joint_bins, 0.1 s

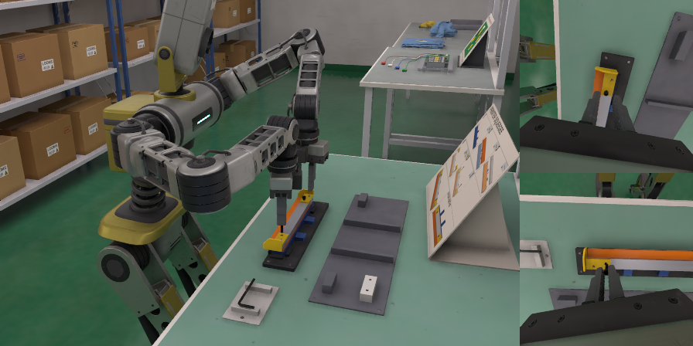R joints 92 40 -87 123 -86 93 -111, 347 -116 90, 0 0 -100, -24 97 0, 9. L joints 120 28 -118 119 -71 68 166, 351 85 89, 0 0 -100, 100 -8 0, 23. Torso joints 369. Base. Camera 652 -1183 650, -29 88 -38, 95 31 -1

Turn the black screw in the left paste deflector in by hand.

127 129 127 128 126 127 127 0 127 127 127 128 126 126 131 54 128 128 128 128
